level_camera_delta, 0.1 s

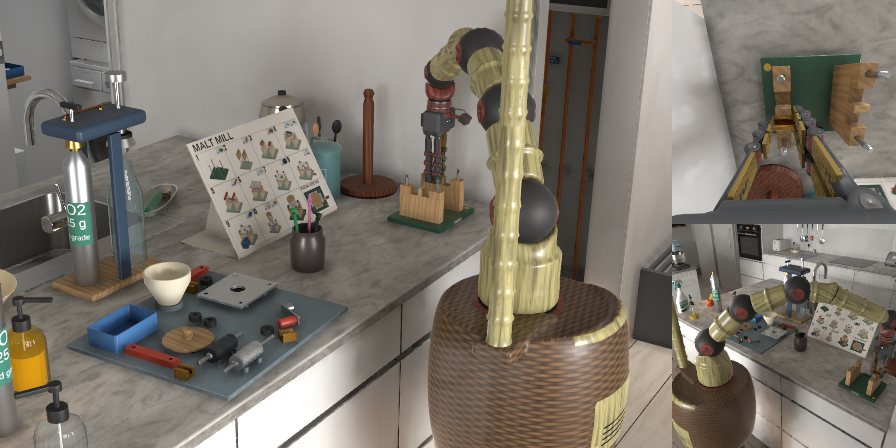R 271 884 2633, 0 100 0, -57 0 -82, 28. Base. Camera 990, 0 36 93, 100 0 0

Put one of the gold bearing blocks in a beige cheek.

R500500500500500500515 B500500500
